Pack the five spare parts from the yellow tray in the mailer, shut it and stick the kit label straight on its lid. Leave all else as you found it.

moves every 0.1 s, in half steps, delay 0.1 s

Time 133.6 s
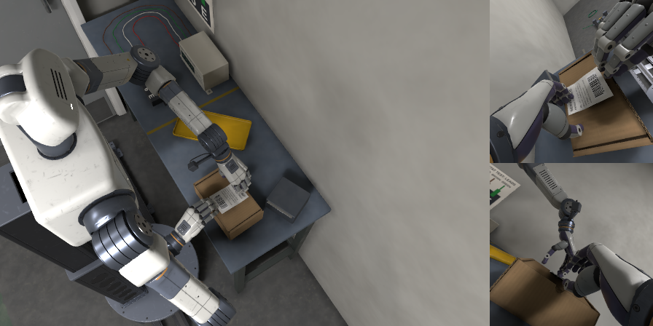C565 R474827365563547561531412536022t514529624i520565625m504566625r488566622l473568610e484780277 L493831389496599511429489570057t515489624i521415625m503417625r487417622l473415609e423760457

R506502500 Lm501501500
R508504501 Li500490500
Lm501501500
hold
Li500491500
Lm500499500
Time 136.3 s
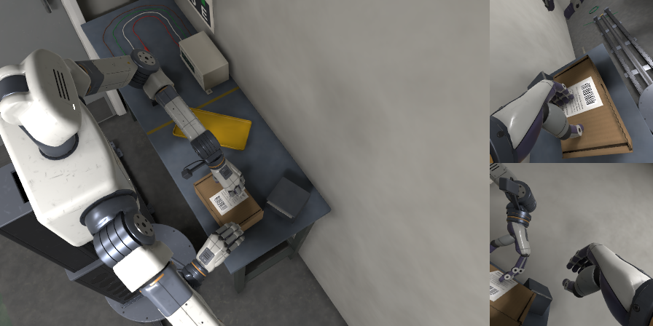C565 R495805338563548561531412536022t514529624i520565625m504566625r488566622l473568610e494749251 L487829383493599513427487567057t515489624i521415626m503417625r487417622l473415609e422763456

L473490481m501500500
L472508480i500502500
L482522486
L494526493
L500522500
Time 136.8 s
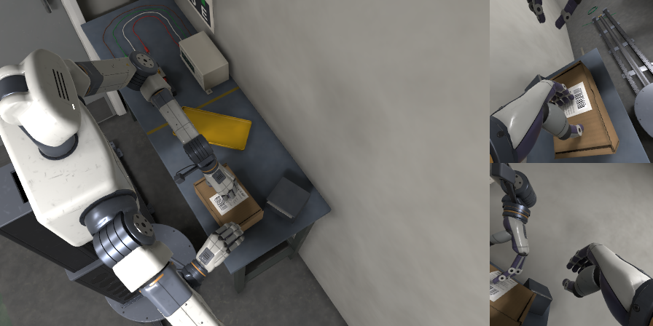C565 R495805338563548561531412536022t514529624i520565625m504566625r488566622l473568610e494749251 L482831380493599513427486566056t515489624i521418626m504417625r487417622l473415609e420765455

L500516500
hold
hold
Li500497500
Li500496500
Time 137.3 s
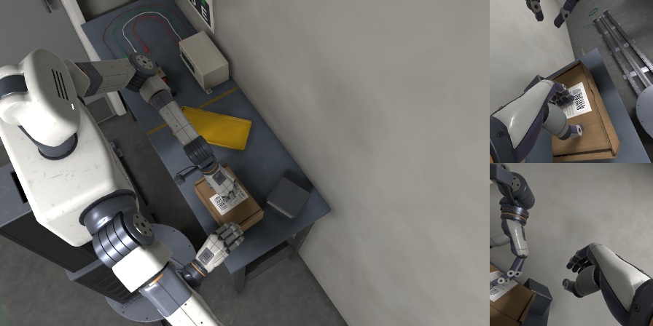C565 R495805338563548561531412536022t514529624i520565625m504566625r488566622l473568610e494749251 L483832379495599512426488567055t515489624i521420625m504418625r487417622l473415609e420766455

hold
Li500495500
L496502505m499500500
L497490503i501495501
L490480494i501496501
L481476484i500501500
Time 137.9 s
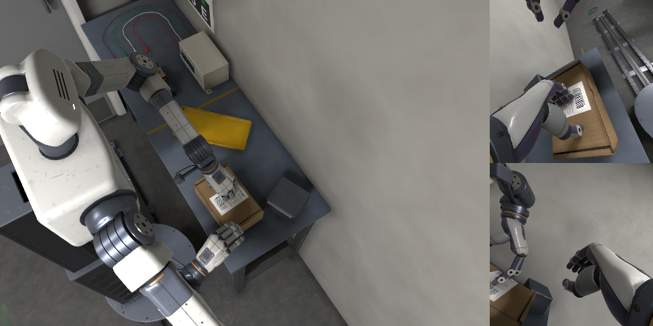C565 R495805338563548561531412536022t514529624i520565625m504566625r488566622l473568610e494749251 L482830379494599513427487567058t515489624i521415626m503418625r487417622l473415609e420765455

L472490480m501500500
L472508480i500503500e496508494
L482522486
L494526493i500501500
L500520500
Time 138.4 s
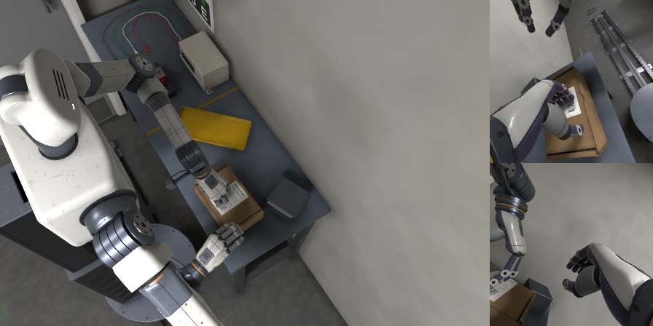C565 R495805338563548561531412536022t514529624i520565625m504566625r488566622l473568610e494749251 L477832375493599513427486566056t515489624i521418626m504418625r487417622l473415609e418767454

L500514500
hold
hold
L498512504i500497501
hold
Li500496501m499500501
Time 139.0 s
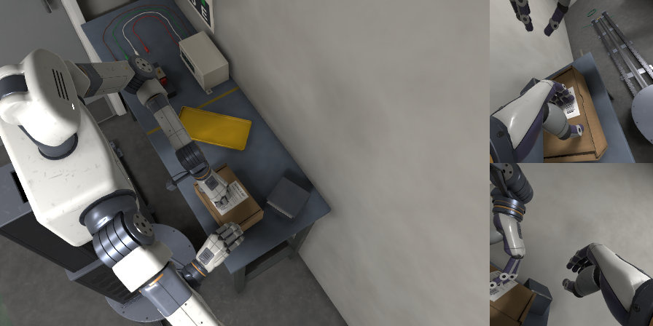C565 R495805338563548561531412536022t514529624i520565625m504566625r488566622l473568610e494749251 L477832374495599512427488567055t515489624i520420625m504418625r487417622l473415609e418768454

Li501495500
L498502506i501494500
L498488506
L500466506
L496444509i500501500
L487438527i500503500m501500499
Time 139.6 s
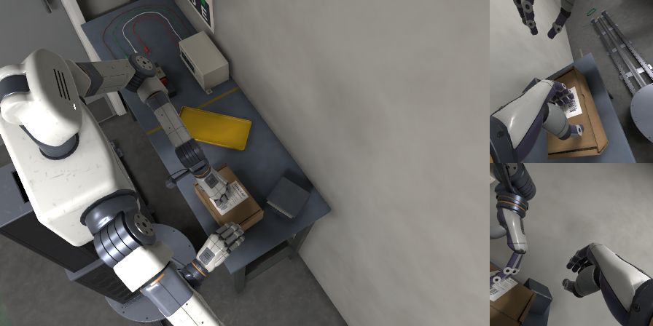C565 R495805338563548561531412536022t514529624i520565625m504566625r488566622l473568610e494749251 L476826376494599513427487567057t515489624i521415625m503418626r487417622l473415609e419765456

L477440547
L470440568
L463440580e449442568
L460442587
L460444587
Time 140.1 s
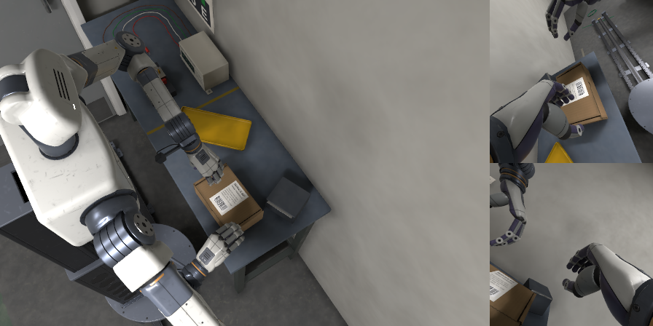C565 R495805338563548561531412536022t514529624i520565625m504566625r488566622l473568610e494749251 L468810393494599513426487566056t515489624i521418625m504418625r487417622l473415609e407753471

L463446580
L464452572
L474464554
L486478535
L493490517
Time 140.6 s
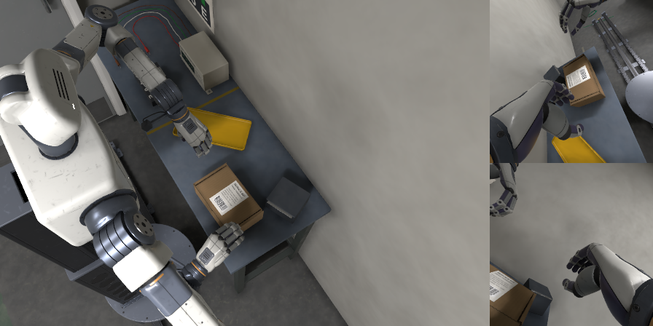C565 R495805338563548561531412536022t514529624i520565625m504566625r488566622l473568610e494749251 L460799409494599513427487567056t515489624i521418625m504418625r487417622l473415609e392741481

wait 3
R500500500
hold
hold
R498500499
hold
